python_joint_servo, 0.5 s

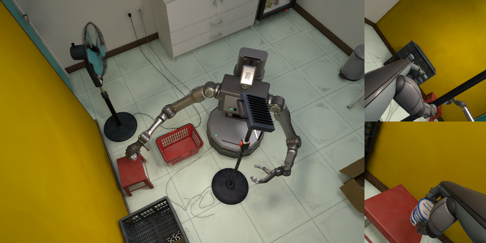R joints 25 52 63 21 -54 31, 694 -788 458, 12 -19 -97, 76 -61 21, 54, tips 18 19 148, 25 91 149, 5 91 149, -15 86 145, -33 88 130. L joints 9 35 106 107 -49 30, 578 232 624, -8 -100 0, -100 8 0, 75, tips 18 -9 148, 25 -102 149, 4 -102 149, -15 -103 145, -33 -105 130. Torso joints 330. Camera 1272 26 2496, -44 -22 -87, -32 94 -7
right.servo_j([0.438, 0.912, 1.102, 0.364, -0.950, 0.548])
right.gripper.move(0.054)
right.move_thumb(0.018, 0.019, 0.148)
right.move_index(0.025, 0.091, 0.149)
right.move_middle(0.005, 0.091, 0.149)
right.move_ring(-0.015, 0.086, 0.145)
right.move_little(-0.033, 0.088, 0.130)
left.servo_j([0.165, 0.612, 1.854, 1.875, -0.856, 0.516])
left.gripper.move(0.075)
left.move_thumb(0.018, -0.009, 0.148)
left.move_index(0.025, -0.102, 0.149)
left.move_middle(0.004, -0.102, 0.149)
left.move_ring(-0.015, -0.103, 0.145)
left.move_little(-0.033, -0.105, 0.130)
torso.move(0.330)

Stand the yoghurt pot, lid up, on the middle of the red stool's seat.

right.servo_j([0.813, 0.897, 0.575, 0.391, -0.842, 0.364])
right.gripper.move(0.040)
right.move_thumb(0.018, 0.027, 0.147)
right.move_index(0.025, 0.087, 0.148)
right.move_middle(0.005, 0.088, 0.148)
right.move_little(-0.033, 0.089, 0.130)
left.servo_j([0.164, 0.613, 1.854, 1.877, -0.855, 0.515])
left.gripper.move(0.076)
